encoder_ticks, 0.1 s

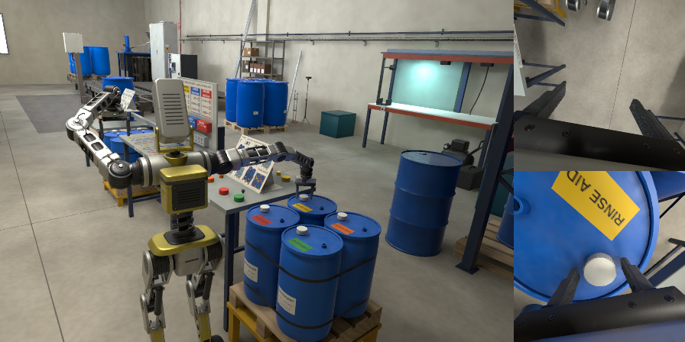R joints 33 99 -87 41 -40 65 140, 114 -775 25, 0 0 -100, 50 87 0, 70. L joints 122 28 -88 69 -68 116 -133, 470 168 386, 0 0 -100, 0 100 0, 110. Torso joints 414. Base. Camera -1358 427 804, 81 -48 -32, -50 -87 4
2419,3176,1056,2509,1596,2791,3639,70,3437,2362,1051,2831,1273,3363,533,110,414,0,0,2048

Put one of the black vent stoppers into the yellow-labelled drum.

2432,3215,1088,2547,1554,2812,3640,70,3438,2363,1052,2832,1273,3364,533,110,413,0,0,2048
